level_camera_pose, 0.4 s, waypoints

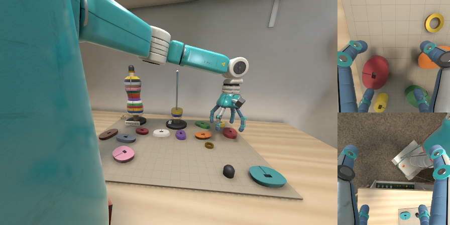R 319 -177 -143, -12 94 -33, -63 19 75, 126, tips 0 -73 123, 72 0 123, 0 72 123, -72 0 123. L 232 192 427, 0 100 -4, -78 -3 -63, 102, tips 0 58 123, 58 0 123, 0 -58 123, -58 0 123. Base. Head 56 18. Camera 262, 0 31 95, 100 0 0
R580456214488594467437519575126t500500500i500500500m500500500r500500500 L558548357500600496422497437102t500500500i500500500m500500500r500500500 B500500500 E500500

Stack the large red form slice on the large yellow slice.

R580456214489594468437518576126 L569551356499600493421495439103 E499500
